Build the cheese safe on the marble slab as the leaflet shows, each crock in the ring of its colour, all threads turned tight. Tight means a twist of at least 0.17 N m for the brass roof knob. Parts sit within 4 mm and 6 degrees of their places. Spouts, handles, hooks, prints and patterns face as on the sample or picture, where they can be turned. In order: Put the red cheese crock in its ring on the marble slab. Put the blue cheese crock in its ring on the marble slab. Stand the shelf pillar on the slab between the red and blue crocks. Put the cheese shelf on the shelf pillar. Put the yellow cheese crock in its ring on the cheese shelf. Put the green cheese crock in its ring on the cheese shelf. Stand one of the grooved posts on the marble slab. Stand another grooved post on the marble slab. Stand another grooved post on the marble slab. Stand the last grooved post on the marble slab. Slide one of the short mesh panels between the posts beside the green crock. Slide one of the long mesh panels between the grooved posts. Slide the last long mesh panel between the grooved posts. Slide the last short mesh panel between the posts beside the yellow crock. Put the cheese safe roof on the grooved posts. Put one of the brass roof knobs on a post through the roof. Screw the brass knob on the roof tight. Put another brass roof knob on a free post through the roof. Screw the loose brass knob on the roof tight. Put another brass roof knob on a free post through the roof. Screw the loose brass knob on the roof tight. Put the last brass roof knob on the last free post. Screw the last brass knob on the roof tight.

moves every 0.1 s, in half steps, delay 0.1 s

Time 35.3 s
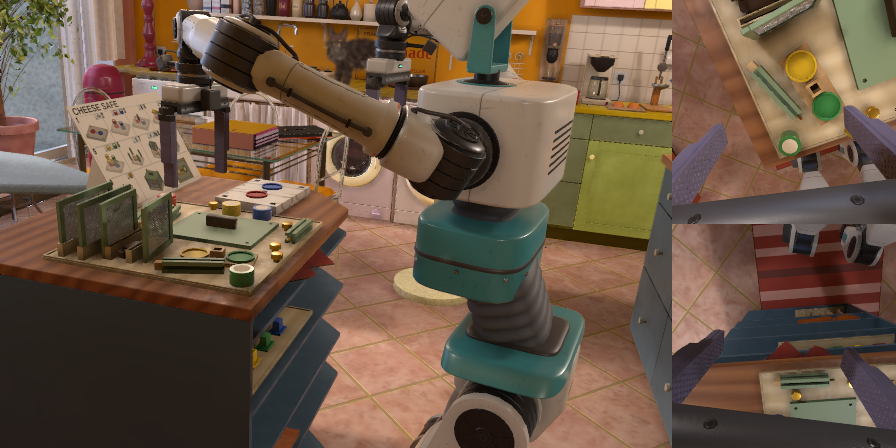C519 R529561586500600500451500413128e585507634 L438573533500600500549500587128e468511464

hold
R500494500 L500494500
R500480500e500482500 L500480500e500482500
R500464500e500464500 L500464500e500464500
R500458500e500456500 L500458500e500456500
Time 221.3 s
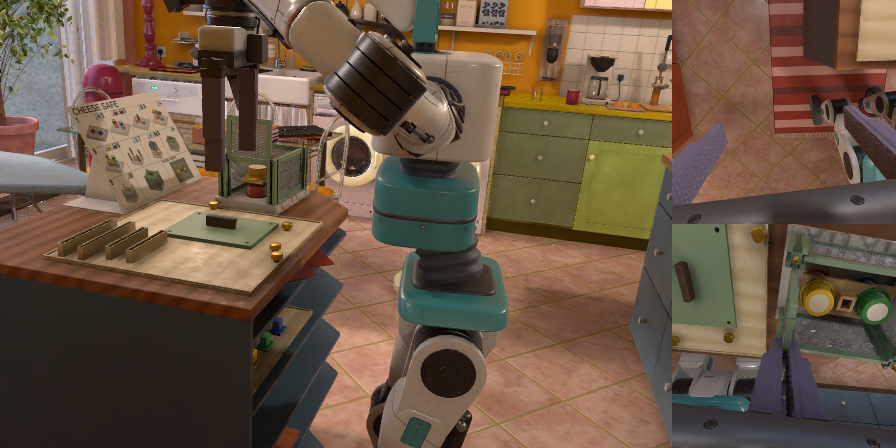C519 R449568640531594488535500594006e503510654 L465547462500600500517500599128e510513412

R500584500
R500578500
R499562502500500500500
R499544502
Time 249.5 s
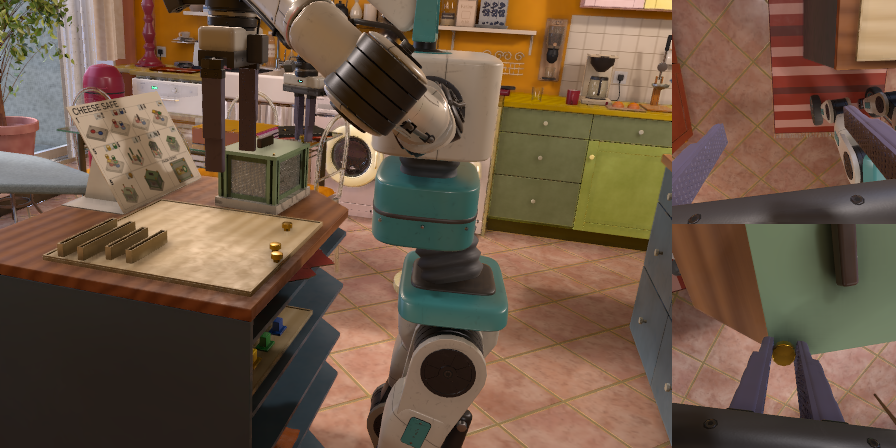C519 R482581679499600500437499578024e556527679 L466547462500600500517500599128e510513412

R500506500500610500500
R503506500500610500500e503494497
R503506500499608502500
R500506500499608502500
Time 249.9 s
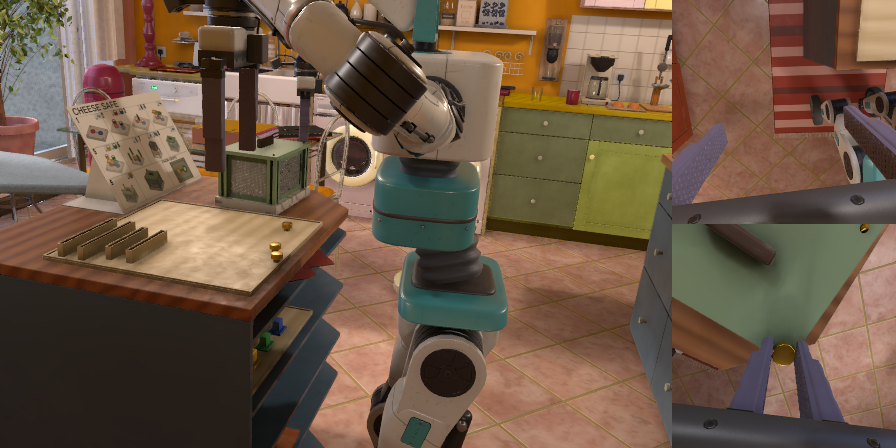C519 R482581679499600501515499599024e556527679 L465547462500600500517500599128e510513412

R500506500497610500500
R500506500497610500500
R501506498497610500500
R501506498499610502500
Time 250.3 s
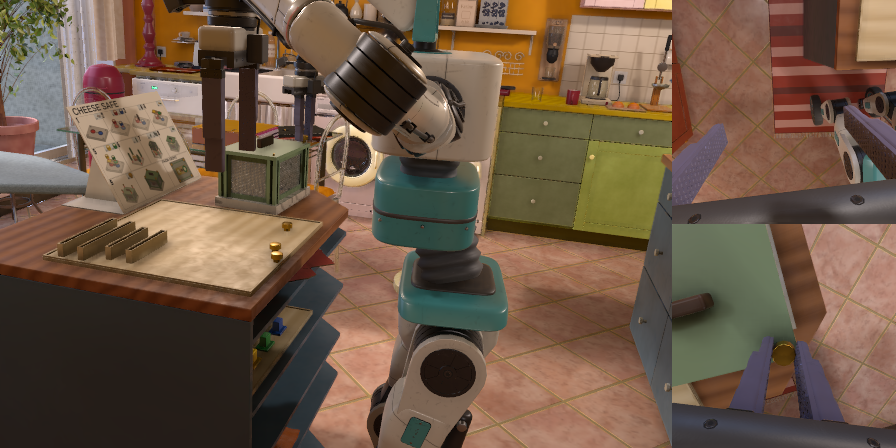C519 R482581679499600501583500556024e556527679 L465547462500600500517500599128e510513412

R501506498499608502500
R500506500497608500500
R498506499497610500500
R498506499499610502500e501494498
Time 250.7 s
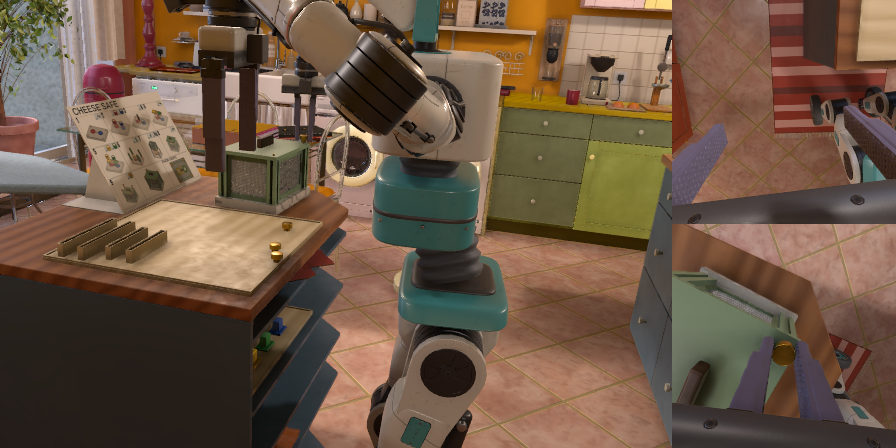C519 R482581679500600500599500487024e556527679 L466547462500600500517500599128e510513412

R498506499499608502500
R500506500499606502500
R500504500499592502500
R500504500500570500500
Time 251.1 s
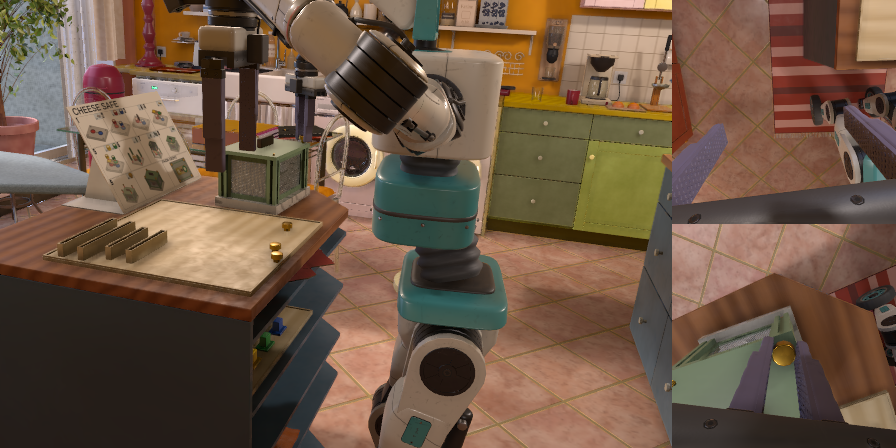C519 R482581679500600500553501415024e556527679 L465547462500600500517500599128e510513411

R500504500500540500500
hold
hold
R499506502500488500510
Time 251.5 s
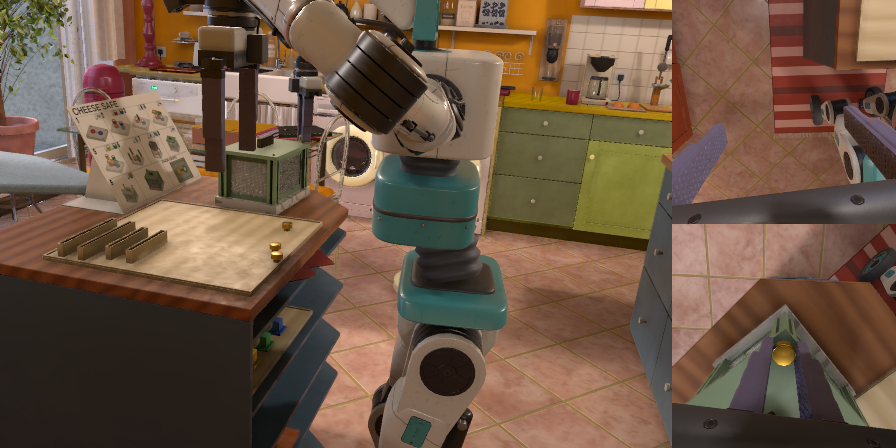C519 R482581679500600500538501407024e556527679 L465547462500600500517500599128e510513411

R497506500500468500508
R497506500500436500500
R497506500500408500500
R500502500500396500500
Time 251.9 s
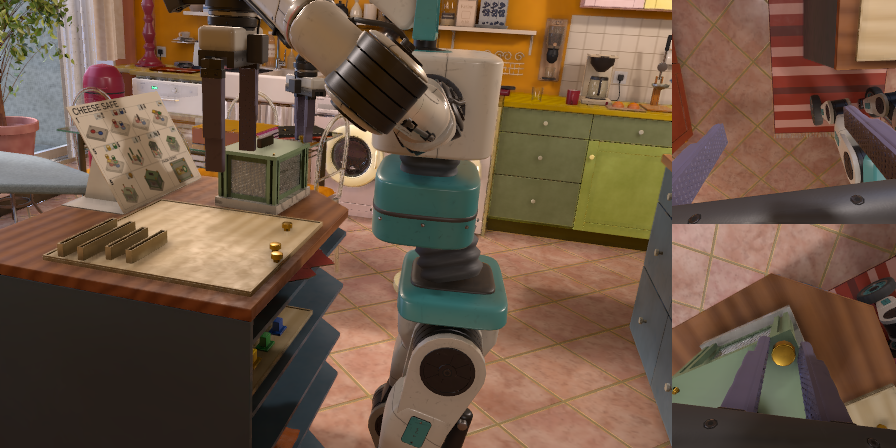C519 R482582679500600500575500434032e556527679 L465547462500600500517500599128e510513411

R500498500500396500500
R500498500500394500500
R500500500500394500500e503494500 Le502500501
R500500500500394500500
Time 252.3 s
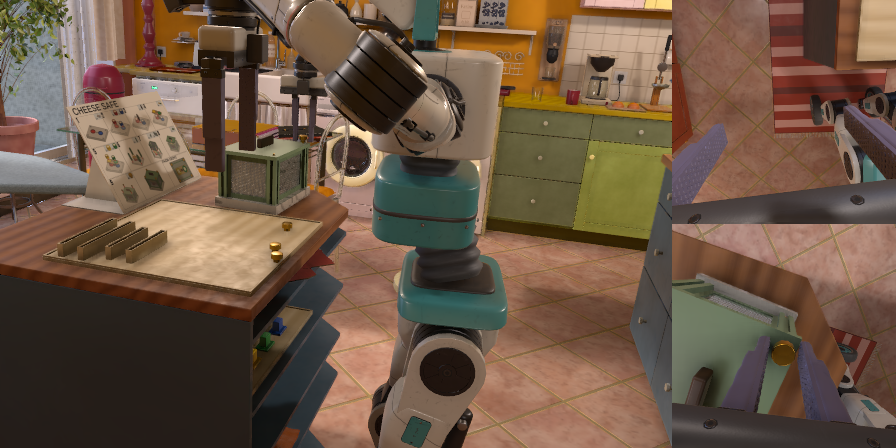C519 R482582679500600500600500509032e556527679 L465547462500600500517500599128e510513412

R500498500502394501500
R500502500500394500500
R500502500500394500500
R500500500500394500500
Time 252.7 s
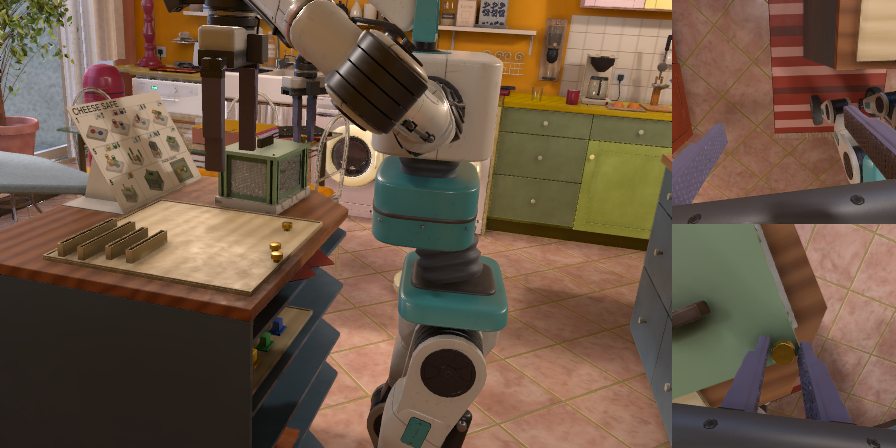C519 R482581679500600500562500578032e556527679 L465546462500600500517500599128e510513412

R500500500500396500500
R500500500500396500500
R500500500500394500500
R500500500500394500500e503492497
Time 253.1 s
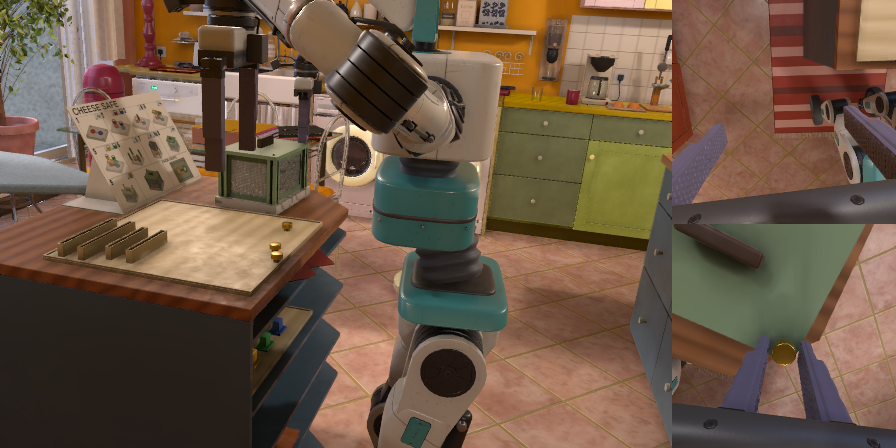C519 R482581679500600500486500599032e556527679 L465547462500600500517500599128e510513412

R500500500500394500500
R500498500500394500500
R500502500500394500500
R500500500500394500500
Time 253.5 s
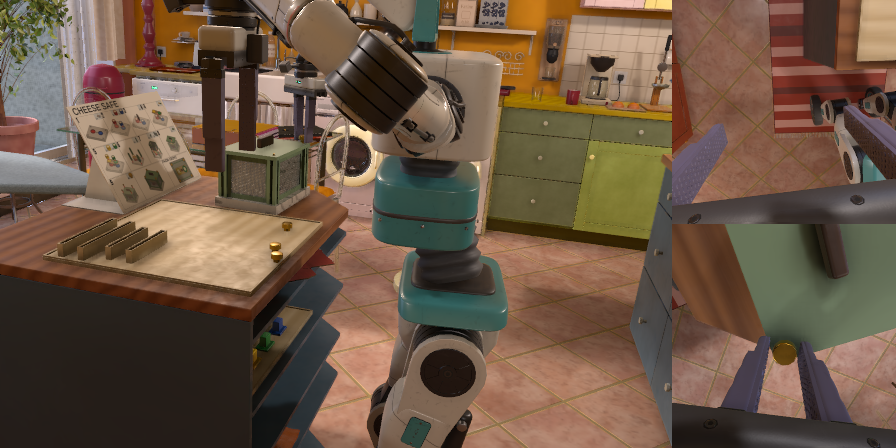C519 R482581679500600500418500558032e556527679 L465547462500600500517500599128e510513412

R500500500500394500500
R500500500500394500500
R500500500500394500500
R500500500500396500500
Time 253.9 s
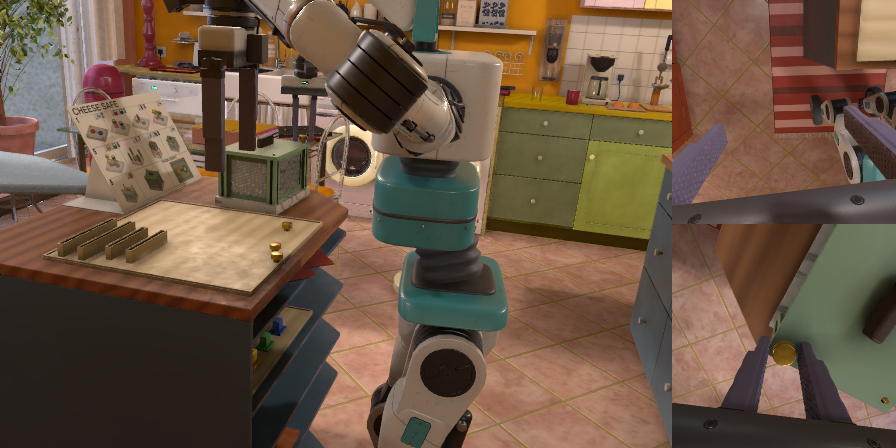C519 R482581679500600500402500480032e556527679 L465547462500600500517500599128e510513412

R500500500501396498500
R500500500501394498500
R500500500500396500500
R502502501500412500500e504496498
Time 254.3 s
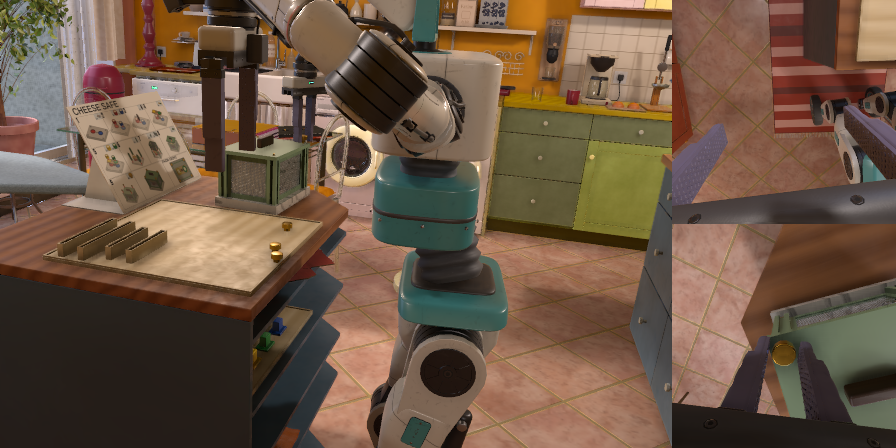C519 R482581679500600500438500421032e556527679 L465547462500600500517500599128e510513412

R500500500500436500497
R498498499500484500500
R500500500500532500500
R499500502500572500497
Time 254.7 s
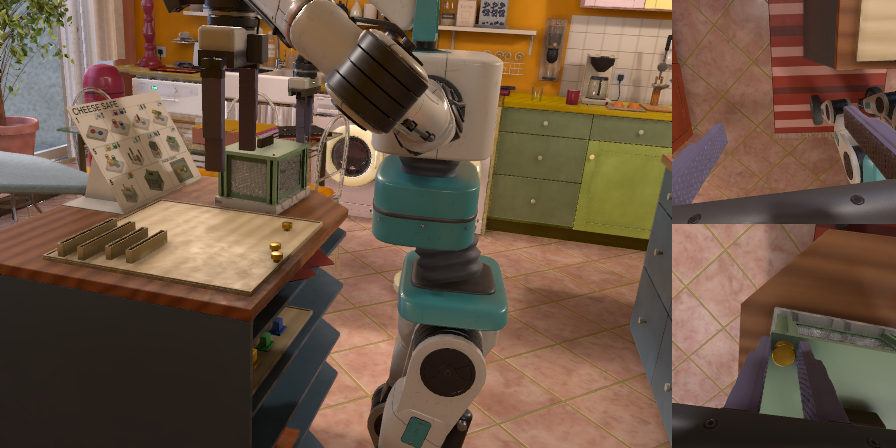C519 R482581679500600500459500409029e556527679 L465547462500600500517500599128e510513412

R500500500500598500500
R500500500500606500497
R500500500500606500500
R500500500500606500500
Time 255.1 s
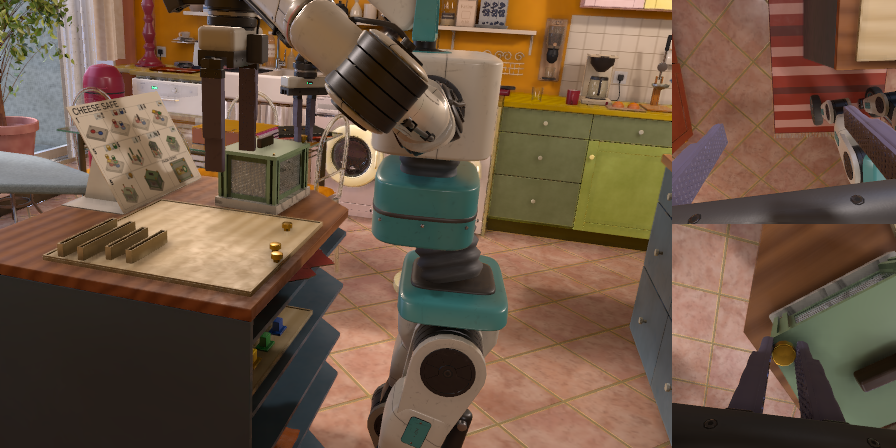C519 R482581679500600500407500463025e556527679 L465547462500600500517500599128e510513412

R500500500500608500500
R500500500500608500500e503494497
R500500500500606500500
R500500500500606500500
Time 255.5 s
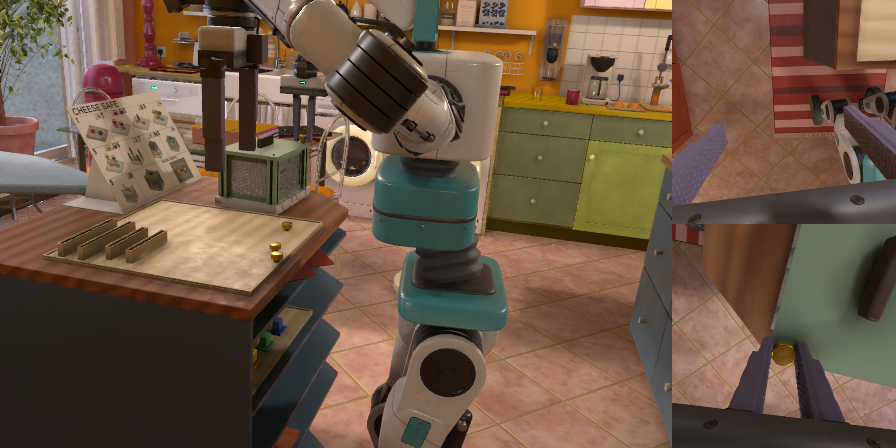C519 R482581679500600500410500543025e556527679 L465547462500600500517500599128e510513412

R500500500500608500500
R500500500500608500500
R501500498500606500500
R500500500500606500500
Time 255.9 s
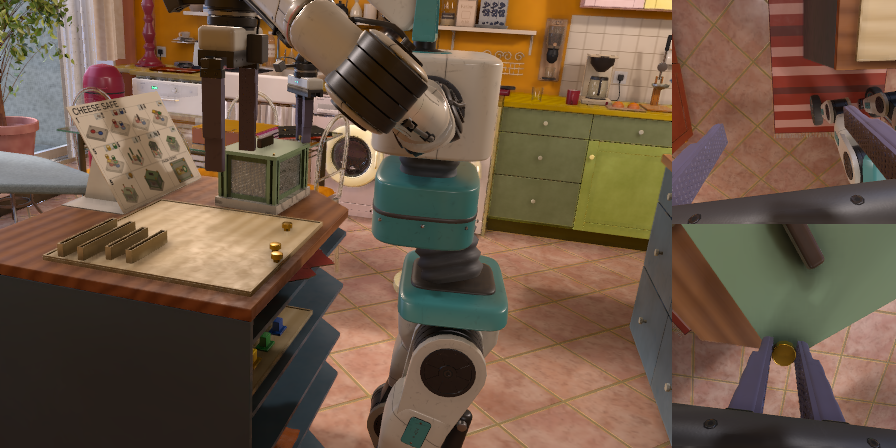C519 R482581679500600500470500595025e556527679 L465547462500600500517500599128e510513412

R500500500500608500500
R500500500499608502500
R501500498499606502500e504496498
R501500498500606500500
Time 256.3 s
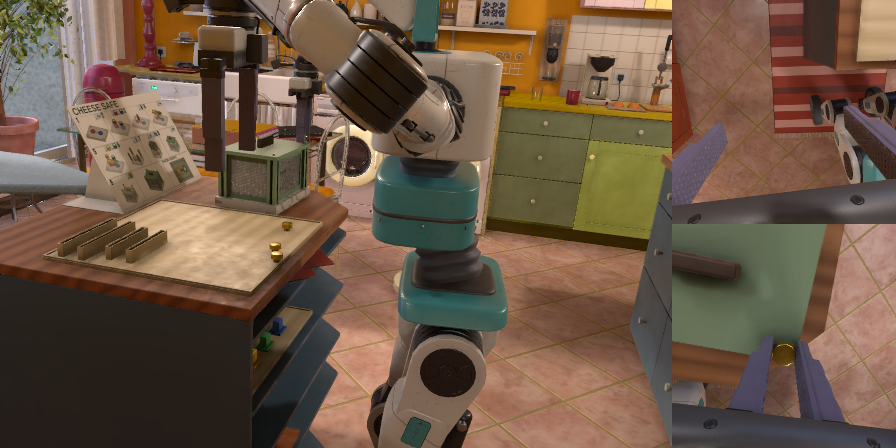C519 R482581679500600500550500587025e556527679 L465546462500600500517500599128e510513412

R500500500500608500500
R500500500500608500500
R500500500500606500500
R500500500500606500500
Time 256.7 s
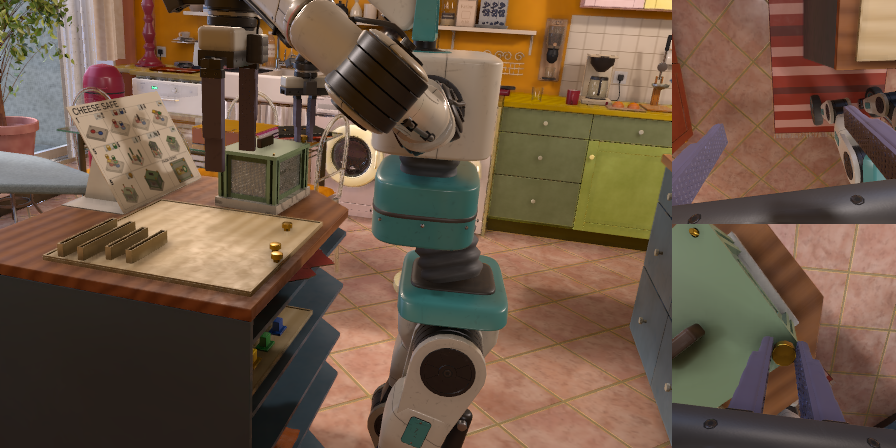C519 R482581679500600500597500523025e556527679 L465547462500600500517500599128e510513412

R500500500500608500500
R500500500500608500500
R500500500500606500500e501494498
R500500500500606500500
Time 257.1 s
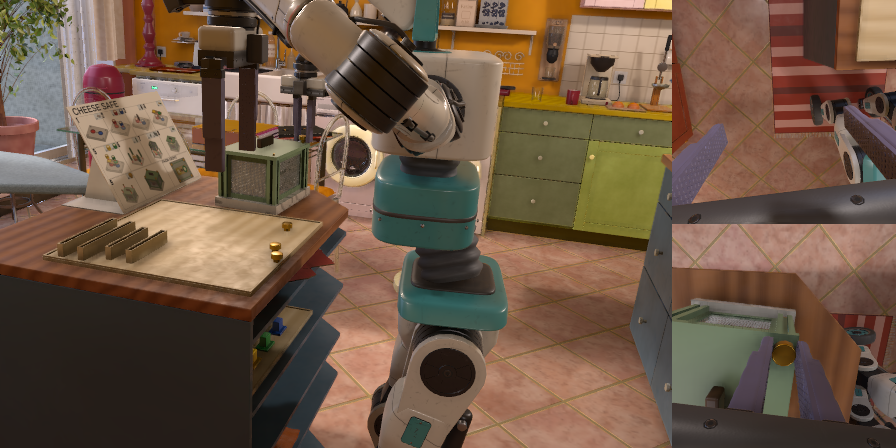C519 R482581679500600500583500444025e556527679 L465546462500600500517500599128e510513411

R500500500500602500507
R500498500500576500500
R500498500500544500500
R500498500500520500500
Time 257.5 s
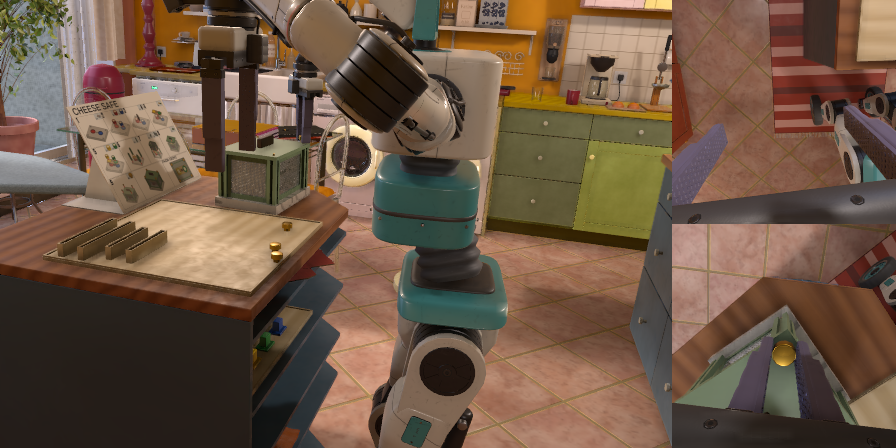C519 R482581679500600500539500408032e556527679 L465547462500600500517500599128e510513411

hold
hold
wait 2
R500502500500486500500
R500502500500468500500
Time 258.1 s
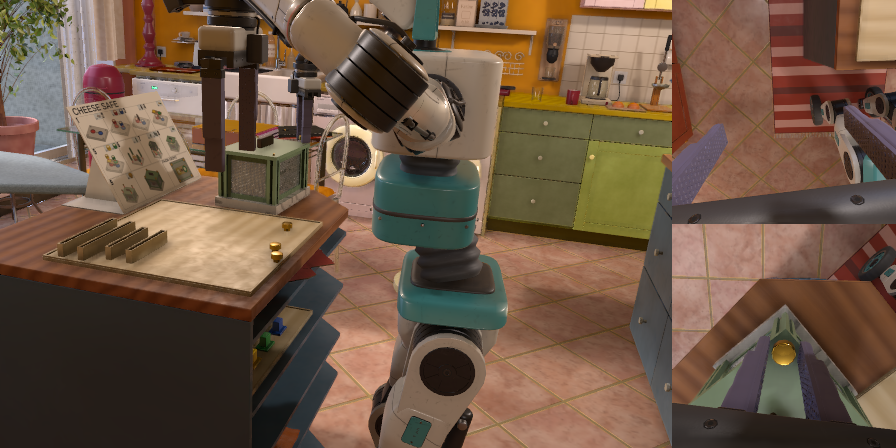C519 R482581679500600500536500407032e556527679 L465547462500600500517500599128e510513411

R500500500500436500500
R500500500500408500500
R500500500500398500500
R500500500500394500500
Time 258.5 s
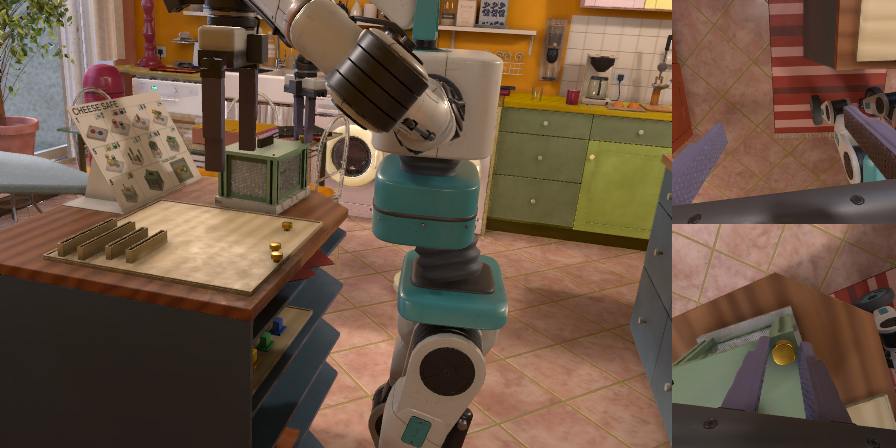C519 R482581679500600500581500441032e556527679 L465547462500600500517500599128e510513411

R500500500500394500500
R500500500500394500500
R500500500500394500500
R500500500500394500500
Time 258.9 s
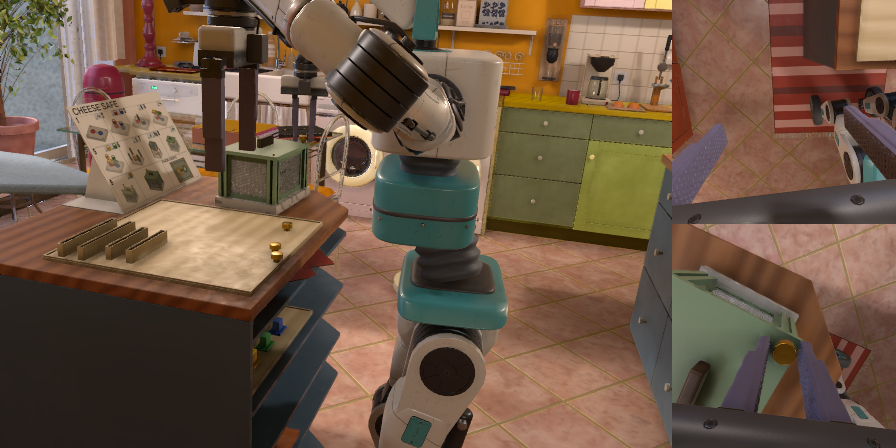C519 R482582679500600500598500518032e556527679 L465547462500600500517500599128e510513411

R500500500500394500500
R500500500500394500500e503494497
R500500500500394500500
R500500500500394500500
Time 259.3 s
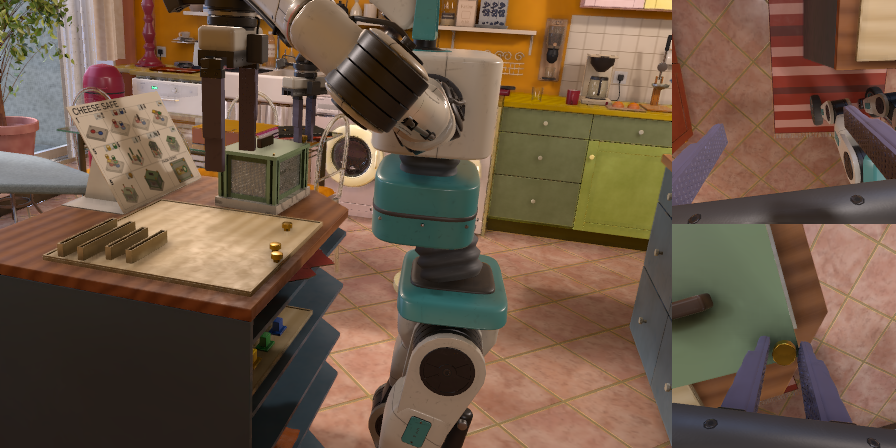C519 R482581679500600500554500584032e556527679 L465546462500600500517500599128e510512411

R500502500500394500500
R500500500500394500500
R500500500500394500500
R500500500500394500500
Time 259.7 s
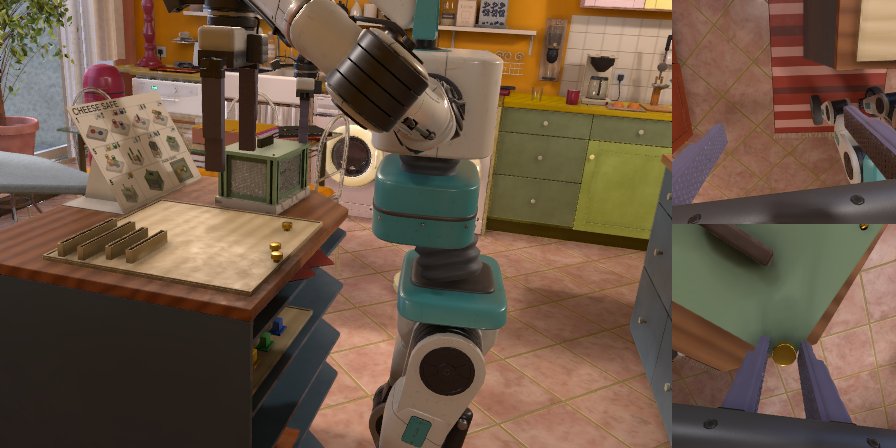C519 R482582679500600500486500599032e556527679 L465547462500600500517500599128e510512411

R500500500500394500500
R500500500500394500500
R500498500500394500500
R500500500500394500500
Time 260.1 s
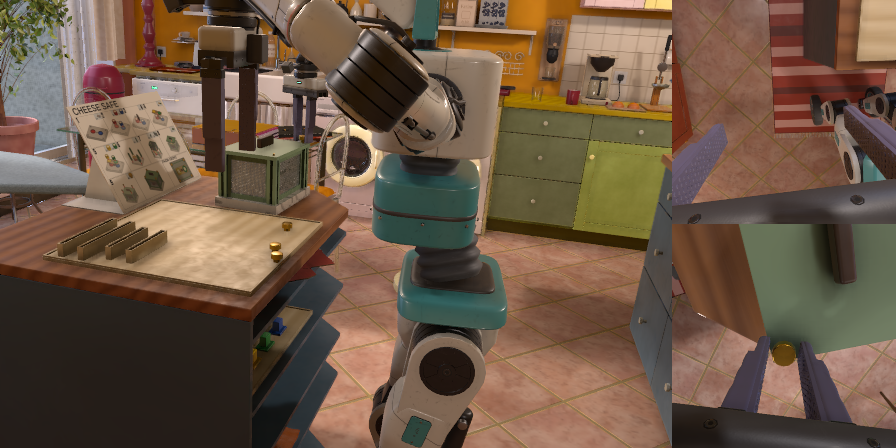C519 R482581679500600500413500549032e556528679 L465547462500600500517500599128e510512411

R500500500500394500500e500494500 Le500502500
R500500500500394500500
R500498500500394500500
R501502498501394498500
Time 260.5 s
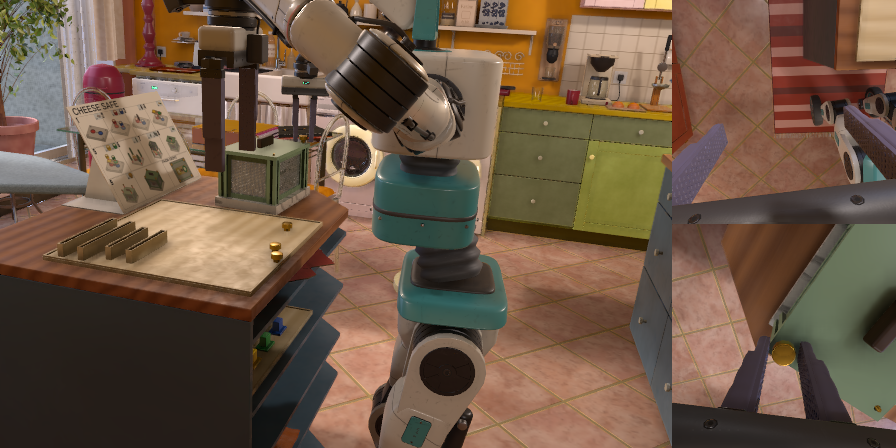C519 R482581679500600500405500470032e556527679 L465547462500600500517500599128e510513411

R500500500500394500500
R500500500500396500500
R500500500500412500500
R500500500500436500497
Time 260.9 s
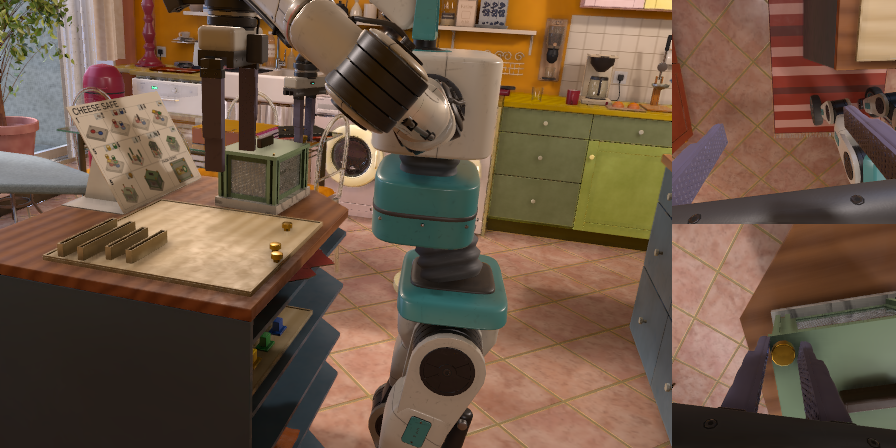C519 R482581679500600500447500415032e556527679 L465547462500600500517500599128e510513411

R500500500500484500500
R500500500500532500500
R500500500500570500500
R500500500500594500497
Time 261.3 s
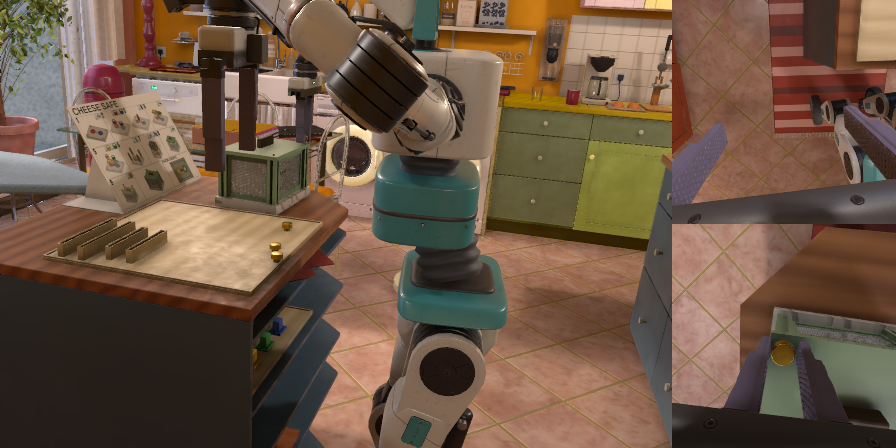C519 R482581679500600500460500408029e556528679 L465547462500600500517500599128e510513411

R500500500500602500500e501494498
R500500500500604500497
R500500500500604500500
R500500500500602500500
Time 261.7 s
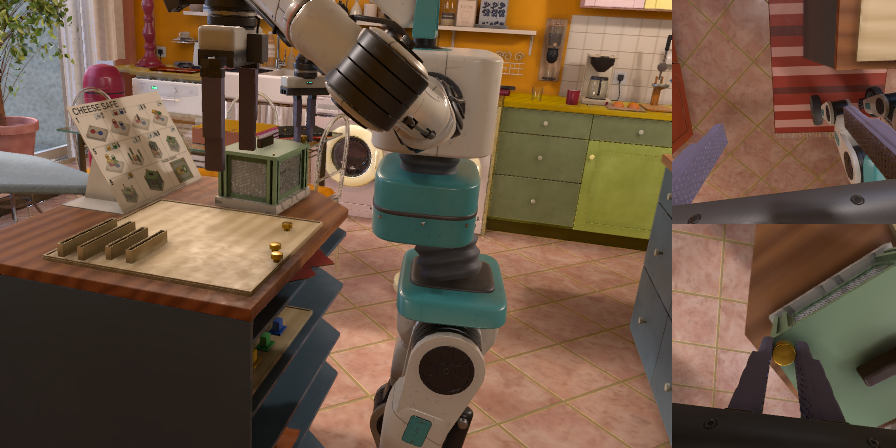C519 R482581679500600500405500470025e556527679 L465547462500600500517500599128e510512411

R500500500500602500500
R500500500500604500500
R500500500500604500500
R500500500500602500500
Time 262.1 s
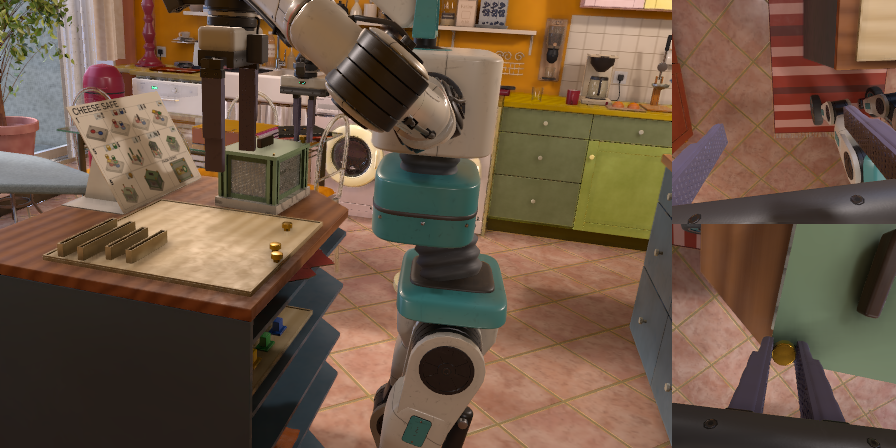C519 R482581679500600500412500547025e556527679 L465547462500600500517500599128e510512411

R500500500500602500500
R500500500500604500500
R500500500499604502500e503494500 Le502500501
R501500498499602502500
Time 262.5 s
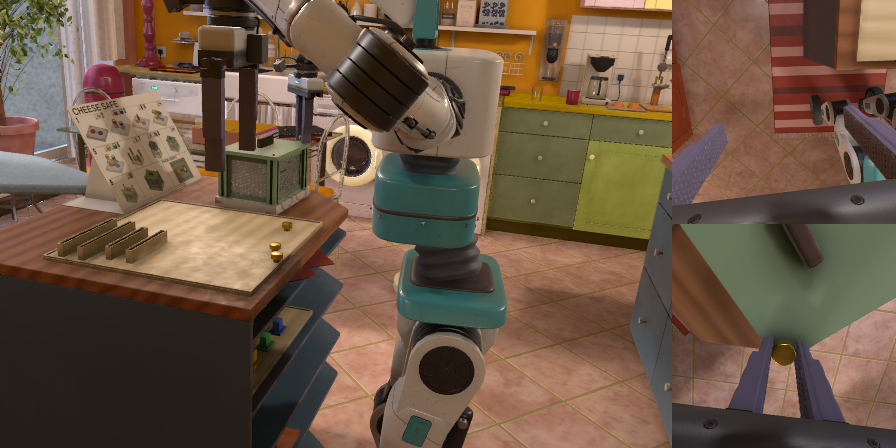C519 R482581679500600501462499592025e556528679 L465547462500600500517500599128e510512411

R501500498500602500500
R500500500498604499500
R500500500499604502500
R500500500500604500500
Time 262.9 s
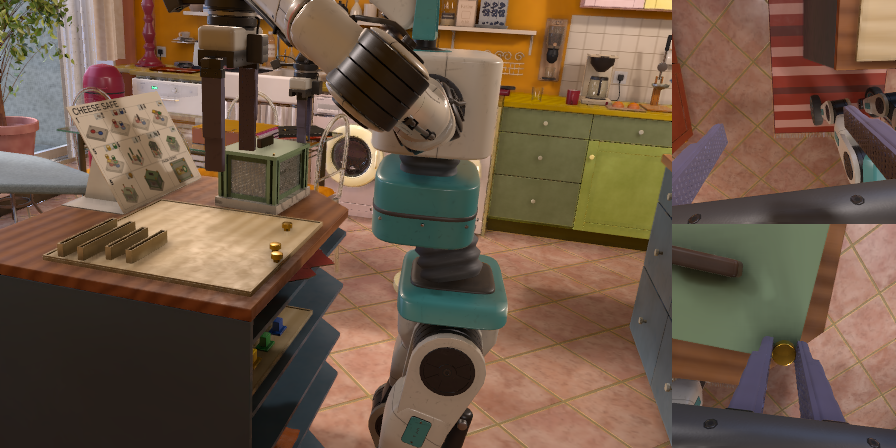C519 R482582679500600500539500592025e556527679 L465547462500600500517500599128e510512411

R500500500500602500500
R500500500500602500500
R500500500499604502500
R500500500499604502500
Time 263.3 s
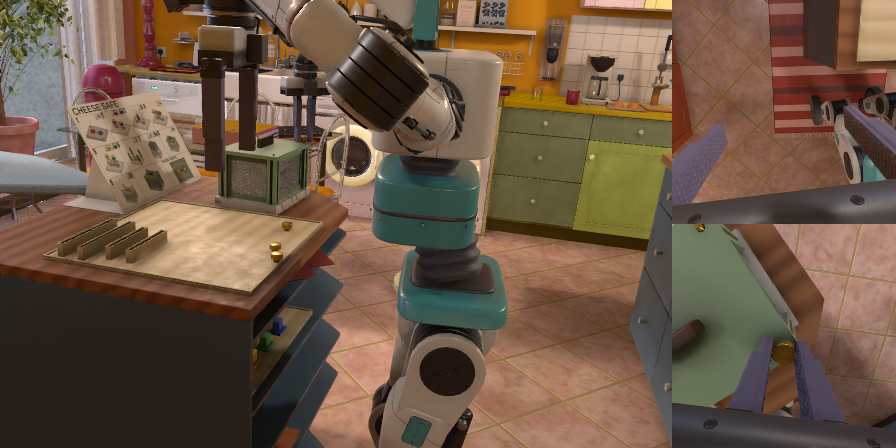C519 R482582679500600500596500528025e556528679 L465547462500600500517500599128e510512411

R500500500500602500500
R498500499500600500500e500494497
R500500500500588500500
R500500500500568500500
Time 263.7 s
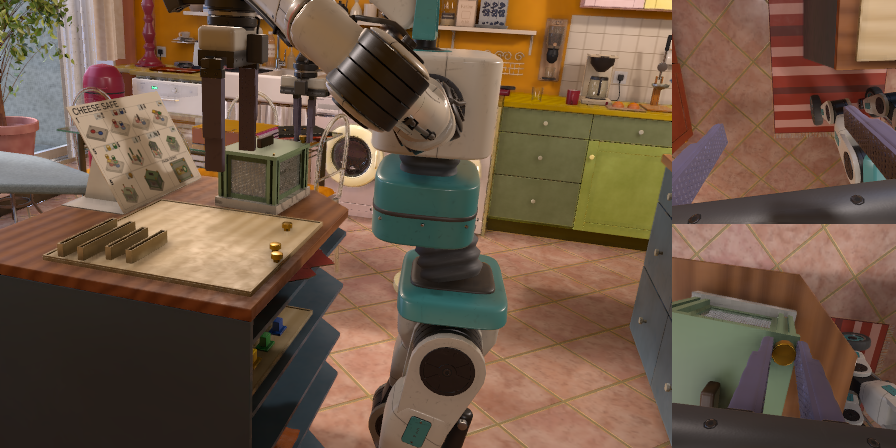C519 R482582679500600500588500453025e556527679 L465547462500600500517500599128e510512411

R500500500500538500500
hold
hold
R500498500500486500507
